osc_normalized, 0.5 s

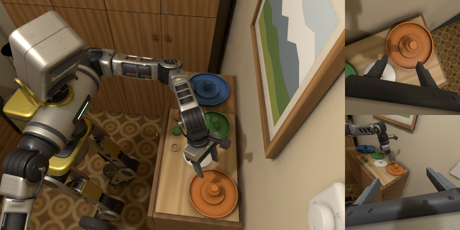R 352 -382 286, 66 71 -25, 73 -53 42, 110. L 551 -40 114, 34 -18 -92, -46 -89 0, 67. Base. Camera 522 -406 881, -14 57 -81, 97 26 1

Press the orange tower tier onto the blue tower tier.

[0.000, 0.000, 0.000, 0.000, 0.000, 0.000, -1.00, 0.099, -0.212, -0.112, 0.010, -0.009, -0.063, -0.23, 0.000, 0.000, 0.000]
